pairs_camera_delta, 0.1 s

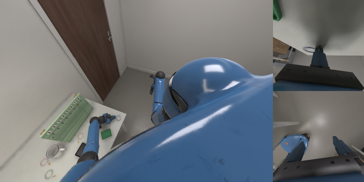R 179 -7 904, -2 50 87, 72 -59 36, 94. L -230 270 937, 51 10 86, -62 -65 44, 2. Base. Camera 943, 0 -57 -82

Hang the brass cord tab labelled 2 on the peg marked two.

R: position x=+0 y=+0 z=+0 | L: position x=+0 y=-5 z=-7 rotation rx=-0.1 ry=-0.1 rz=+0.0 grip=+2 | base forward=+0 left=+0 turn_left=+0.0
